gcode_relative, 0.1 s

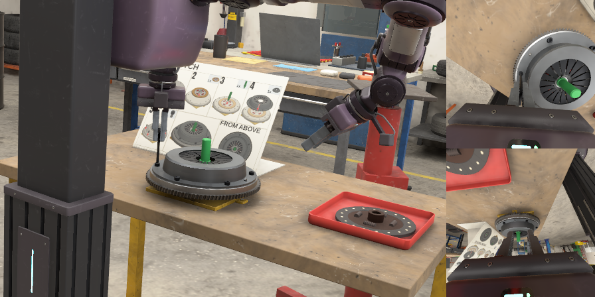R 351 -271 988, 0 70 -71, -100 0 0, 30. L 312 110 933, 0 0 -100, 59 -81 0, 5. Base. Camera -891 -815 1296, 83 51 -24, 54 -84 9

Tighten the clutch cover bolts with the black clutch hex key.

T2 G91 G1 X0.4 Y0.1 Z0.2 A0.1 B0.2 C-3.8 S0.0
